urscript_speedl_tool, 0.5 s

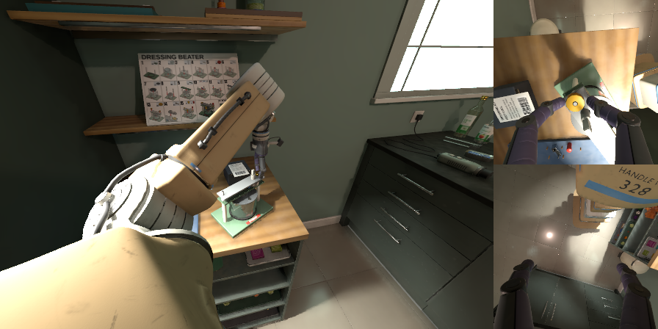R 307 141 -152, 0 100 0, -49 0 87, 126, tips 0 -74 146, 0 74 147. L 49 399 600, 0 100 0, 19 0 -98, 33, tips 0 25 146, 0 -24 147. Base. Head 61 31. Camera 566, 0 52 85, 100 0 0

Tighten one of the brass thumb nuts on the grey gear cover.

speedl(in_tool([0.000, 0.000, 0.000, 0.00, 0.00, 0.00]), a=5) # right
rq_move(0) # right
set_thumb([0.000, 0.000, 0.000]) # right
set_index([0.000, 0.000, 0.000]) # right
speedl(in_tool([-0.001, 0.000, 0.001, -0.01, 0.00, -1.78]), a=5) # left
rq_move(190) # left
set_thumb([0.000, 0.000, 0.000]) # left
set_index([0.000, 0.000, 0.000]) # left
set_base([0.000, 0.000, 0.000])
set_head([0.00, 0.00])
